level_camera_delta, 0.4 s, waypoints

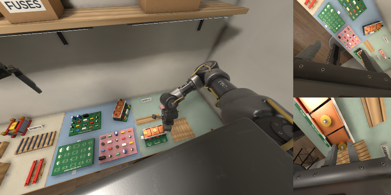R 129 695 266, 0 100 0, 2 0 100, 28. L -400 236 173, 0 100 0, 64 0 77, 110. Base. Head -20 52. Camera 795, 0 79 62, 100 0 0

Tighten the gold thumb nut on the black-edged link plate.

R500502501500427500472 L500500500500502499500 B500500500
